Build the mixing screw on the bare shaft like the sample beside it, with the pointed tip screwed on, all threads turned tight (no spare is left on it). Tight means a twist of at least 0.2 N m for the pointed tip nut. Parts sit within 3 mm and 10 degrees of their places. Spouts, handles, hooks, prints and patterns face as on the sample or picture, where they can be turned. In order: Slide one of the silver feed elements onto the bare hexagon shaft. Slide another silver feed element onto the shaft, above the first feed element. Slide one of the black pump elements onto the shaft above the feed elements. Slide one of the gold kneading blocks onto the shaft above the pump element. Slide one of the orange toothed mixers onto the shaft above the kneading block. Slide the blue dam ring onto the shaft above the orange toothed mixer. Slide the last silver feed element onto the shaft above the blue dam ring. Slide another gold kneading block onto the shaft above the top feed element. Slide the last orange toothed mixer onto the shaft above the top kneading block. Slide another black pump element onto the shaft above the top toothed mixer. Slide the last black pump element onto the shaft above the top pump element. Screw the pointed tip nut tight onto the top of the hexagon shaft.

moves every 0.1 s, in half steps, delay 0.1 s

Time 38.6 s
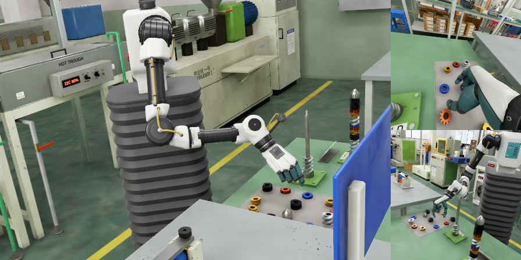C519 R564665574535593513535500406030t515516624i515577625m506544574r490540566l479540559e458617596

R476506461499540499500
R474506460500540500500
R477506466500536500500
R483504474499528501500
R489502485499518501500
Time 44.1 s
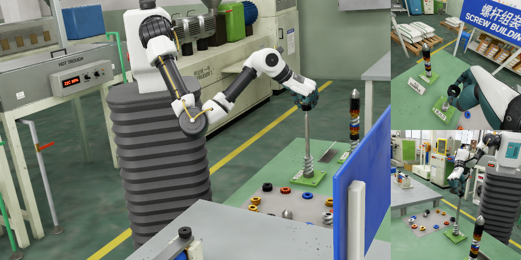C519 R584614609513593535594500465017t515525624i515569625m506545562r490543556l478542551e486612593

R499566504
R500584503
R499598501
R499602501
R497606503
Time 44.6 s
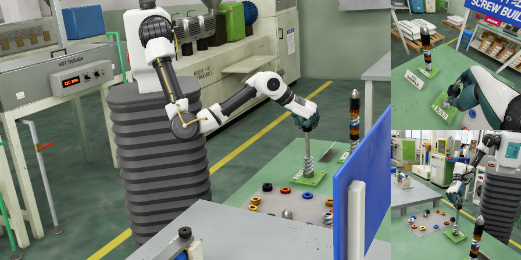C519 R584636609513593535594500465017t515525624i515569625m506545562r490543556l478542551e478617599

R497600503t501510498i501491498
R499584501t501503500i501497500
R499558501t500499500i500501500
R499530501t500497500i500503500
Rt500495500i500505500
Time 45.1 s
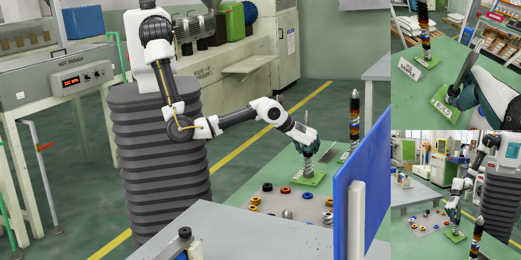C519 R584655609513593535594500465019t515524624i515571625m506545562r490543556l478542551e475620605

Rt500492500i500507500m500499505r500498504l501498503
R500496503i500505500m500499506r500499503l500499502
Rt500496500m500501507r500498507l501498505
R499496499m500500506r500500504l500499503
R489492476m500500505r500499503
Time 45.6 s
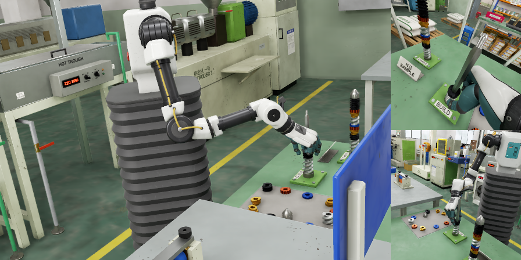C519 R584656609513593535594500465030t515516624i514577625m506545570r490541562l478540556e474620605

R477488451500502500500m500499504r500500502l500500502
R451494433500508500500r500500502
R428504431500514500500r500500502
R408516437497520500500r500500502l501500502
R404520447499524499500
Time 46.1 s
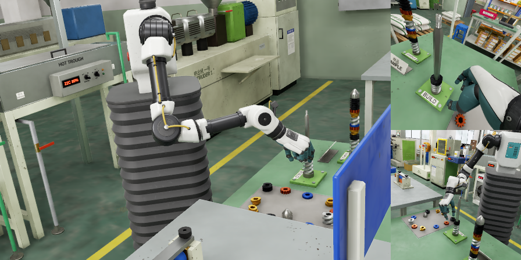C519 R573656595515593534591500459030t515516624i515577625m506544574r490541564l478540558e464614590

R402524453500524500500
R400526452499524501500r500499501
R402526450499524501500
R402526450499526501500
R402526450500526500500
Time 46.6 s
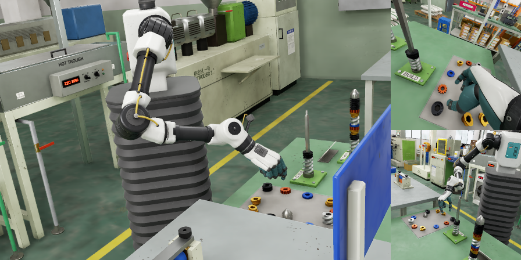C519 R547663581522593528580500440030t515516624i515577625m506544574r490540566l479539559e441599575

R409524454500524500500
R423520462500520500500
R444516473500516500500
R471508487
R491500498
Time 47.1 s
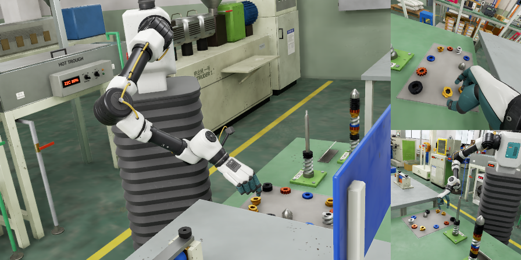C519 R527669571527593524568499427030t515516624i515577625m506544574r490540566l479539559e430582566

hold
hold
R501498501
hold
R510506504499502501500
R524522509
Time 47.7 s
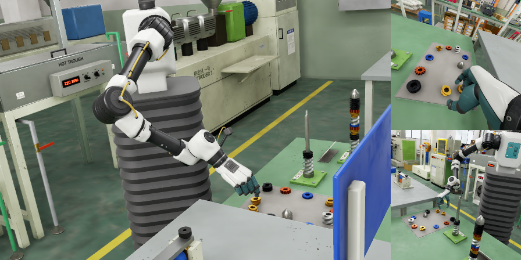C519 R526669571526593524568499427030t515516624i515577625m506544574r490540566l479539559e430582566

R529536513
R519542512501500501500
R509534508t500512500i500489500
R506516505t501504500i501497500
Rt500508499i501492499m500500498r500500498l500500499
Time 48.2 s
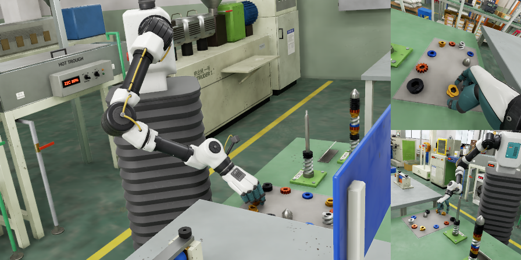C519 R531678573526594524567500426023t515521624i515573625m506543574r490540566l479539559e429597578

R503496503t500503500i500495500m500500501r501500500l500499500
Rt500503500i500497500m500500501r500500501
Rt500501500i500499500m500500501r500500501l500500501
Rt501507499i501494499m500500498r500500498l500501499
Rt501512497i501489497m500500497r500500497l501500497
Rt501512497i501488497m500500497r500500497l501501497
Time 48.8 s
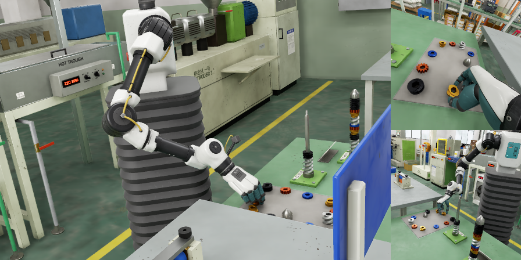C519 R531677573526594524567500426018t515524624i515570625m506543573r490540565l478539559e430598579

R504500501t501514497i502486497m500500497r500500497
Rm500500497r500500497l501501498
Rm500500497r500500497l500500498
R500498500m500500497r500500497l500500498
Rm500500497r500500497l500500498
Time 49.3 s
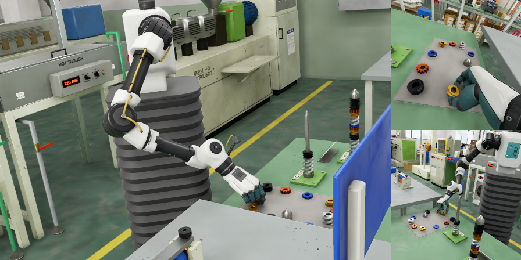C519 R532678573526594524567500426017t515525624i516569625m506543568r490540561l479540555e430598579

R501494501
R501472501m500500497r500501498l500501498
R504444504
R515420511500504500500
R526406519500508500500m500501498r499501499l500501499
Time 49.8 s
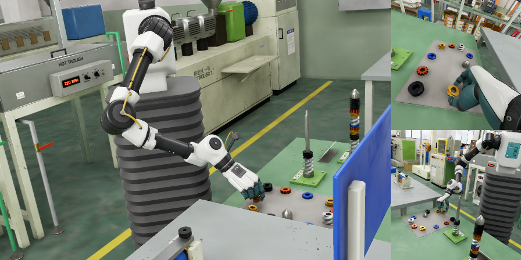C519 R532672573526594524567500426017t515525624i516569625m506544564r490541558l478541552e430593574

R539404531500510500500
R550412538499512501500
R557414542499512501500m500501500r500501499l500500499
R557416542500512500500
R558416543500512500500
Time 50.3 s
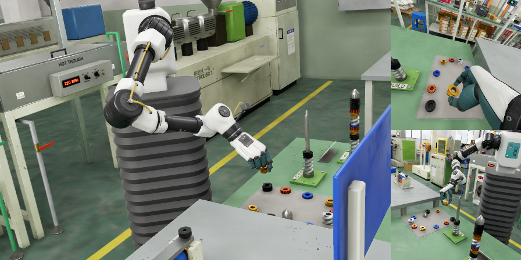C519 R543647580528594521560500420017t515525624i516569625m506545563r490542556l478542551e440589566

R558418543500512500500
R558420543500512500500
R558418543499512499500
R560416544497512500500
R558418543499512501500
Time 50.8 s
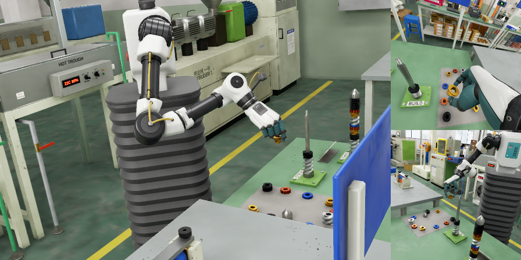C519 R556628590531593518551500414018t515525624i516569625m506545563r490542556l478542551e454611586

R561422546500512500500
R566430547500512500500
R573448554500510500500
R577468558500508500500
R567488551500506500500
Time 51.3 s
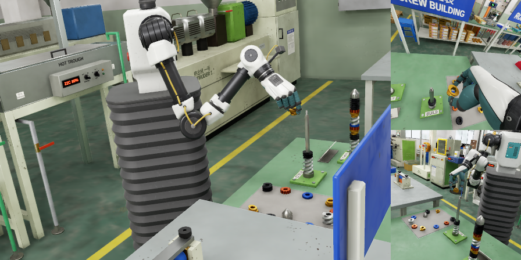C519 R573611601532594515542500409018t515525624i516569625m506545563r490542556l478542551e488620620

R548498536t503514497r500501500
R523500519499502499500
hold
hold
hold
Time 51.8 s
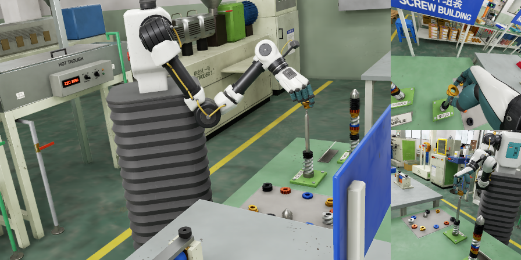C519 R584610609532594514540500408018t516525624i516569625m506545563r490543556l478542551e498617634

hold
hold
R497496503
R496496502
Rt500513497
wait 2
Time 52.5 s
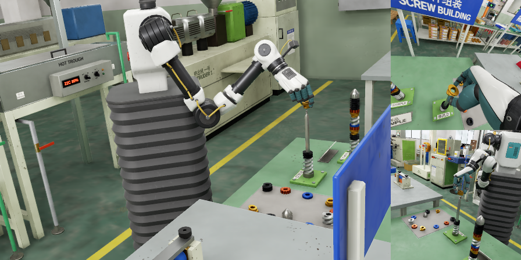C519 R584610609532594514540500408018t516525624i516569625m506545563r490543556l478542551e498617634

R497516503
R494536503500502500500
R494552503
R496560502
R499580501
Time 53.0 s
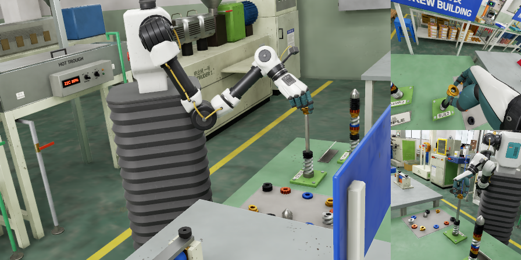C519 R583617609532594514539500408018t515525624i516569625m506545563r490543556l478542551e494619634

R499600501
R499610501
R499606501t502510498i501490498
R497586503t500503499i500497499
R497562503t500499500i500501500
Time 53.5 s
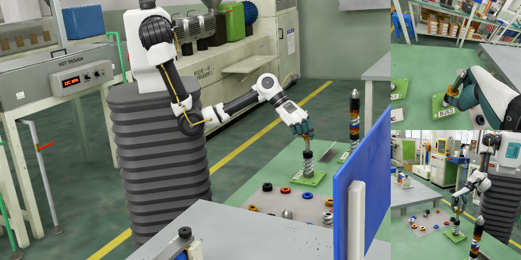C519 R583642609532594514539500408018t515525624i516569625m506545563r490543556l478542551e482623633

R499530501t499497500i500503500
R499510501t500495500i500505500
R499498501t500492500i500508500m500499505r500498503l501498504
Rt500494500i500506500m500498507r500497504l500499503
Ri500503500m500498507r500498506l501498506
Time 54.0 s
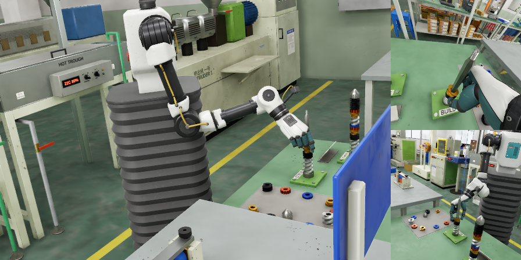C519 R583651609532594514539500408028t515518624i515576625m506544565r490542558l478540552e479623633

R496496502m500500506
R479492494m500500505r500500503l500500502
R457490482r500500502l500500502
R436502466500502500500r500500502
R425518455500504500500r500500502l501499503
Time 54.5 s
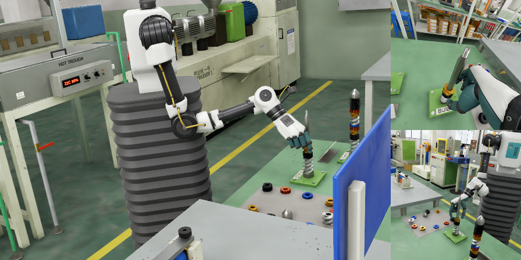C519 R577650606532594514539500408030t515516624i515578625m506543574r490540563l478540557e472624629

R424540449500506500500r500500502
R434552447500506500500
R440560447500506500500r500500501
R444558451501506499500
R453548459500506500500
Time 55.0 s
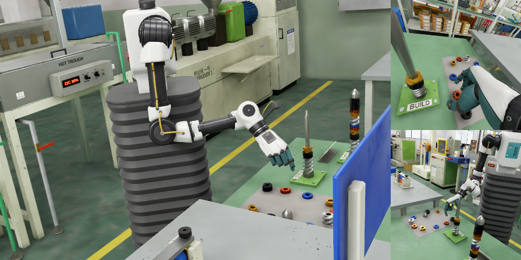C519 R560663593533593513534500406030t515516624i515578625m506543574r490540566l479539560e453622613

R465532470
R481516485
hold
hold
hold
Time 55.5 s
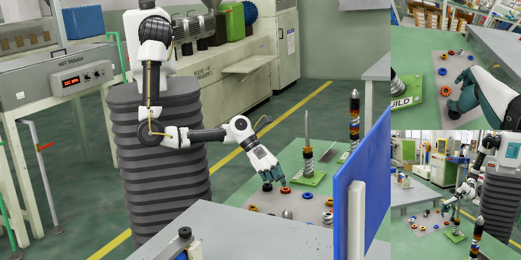C519 R553669587534593512532501405030t515516624i515578625m506543574r490540566l479539560e448621609

hold
hold
R503498503
hold
hold
R501498501
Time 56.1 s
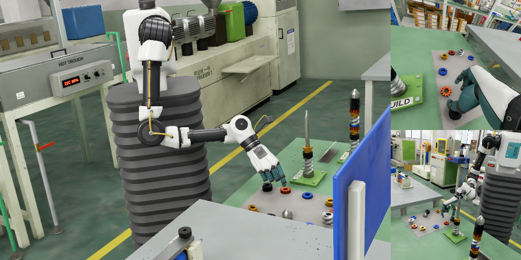C519 R554669587533594512532500405030t515516624i515578625m506543574r490540566l479539560e449621609

hold
R504500501
R517514502499500499500
R527530503
R524540503
R514538502t500506500i500494500
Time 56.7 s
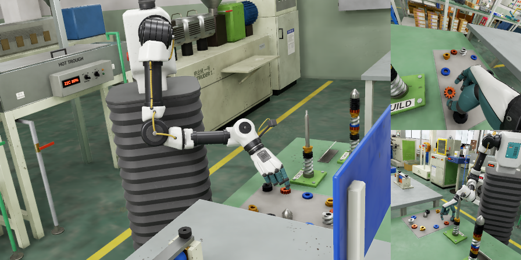C519 R558675587534593511532500405030t515516624i515578625m506543574r490540566l479539560e453622612

R507524504t500512500i500488500
R504508504t500505500i500494500
Rt500505499i500496499m500500499r500500499l500501499
R501498501500502500500t501509498i501492498m500500497r500500497l500500498
Rt501513497i501487497l501500497
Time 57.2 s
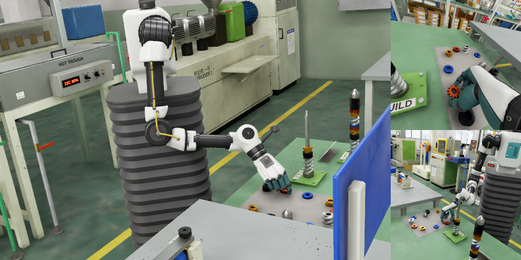C519 R559678588534593511532500405019t515523624i515570625m506543574r490540565l479539559e455623613

Rm500500497r500500497l501500497
R501492501t500506499i500494499m500500497r500500497
R501468501500498500500t500505499i500496499m500500497r500500497l500500497
R501438501500496500500i501496499m500500497r500500497
R506408505500490500500m500500497l500501498
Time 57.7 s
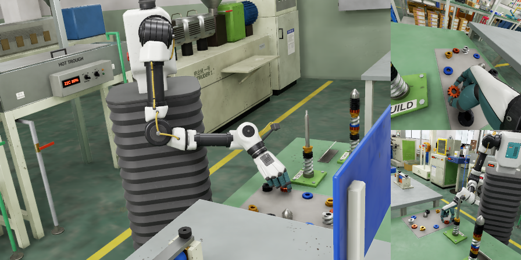C519 R559674588534593512532500405018t515524624i515569625m507543569r490540561l479539555e455623613

R512392511500484500500i501494499r500501498
R518386516500478500500t501507499i501493499m500501497l500501499
R522386520500476500500t501509499i501491499r500501498l500501498
R526388522500474500500t501510498i501490498m500501498
R529388524500474500500t501511498i501489497m500501498r499501498
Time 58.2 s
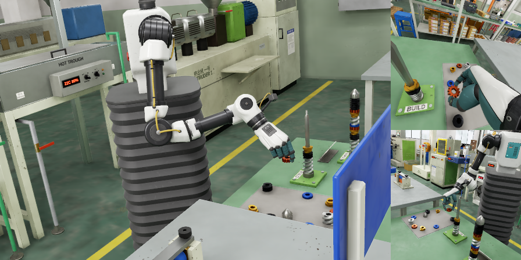C519 R564644591532593518549500413017t515524624i515569625m507544564r490541558l479541552e457620602

R528390523500474500500t501513497i501487496l500501499
R528390523500474500500r499501499
R529390524500474500500i502488497r500501499
R535394530500474500500
R551416545500476500500
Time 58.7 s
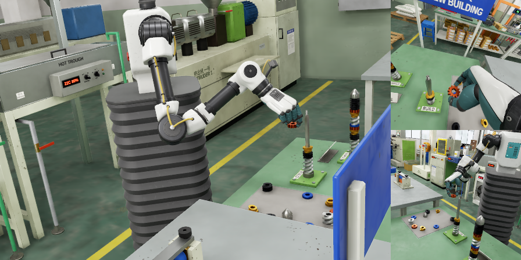C519 R570619597527593524566500425018t515525624i515568625m507545563r490542556l478542551e469616594

R565444557500480500500
R563474558500488500500
R550494546500494500500
R527502527
Rt502511498i501490498r500501500
